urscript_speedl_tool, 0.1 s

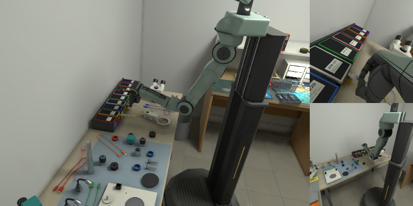R -117 920 1474, -21 98 3, 21 1 98, 0, tips 22 45 129, 26 63 131, 8 53 80, -13 50 71. Base. Camera 1745, 3 52 86, 100 -6 0

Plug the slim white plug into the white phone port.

speedl(in_tool([0.019, 0.001, 0.007, 0.00, 0.00, 0.00]), a=5)
rq_move(255)
set_thumb([0.000, 0.000, 0.000])
set_index([0.000, 0.000, 0.000])
set_middle([0.000, 0.000, 0.000])
set_ring([0.000, 0.000, 0.000])
set_base([0.000, 0.000, 0.00])
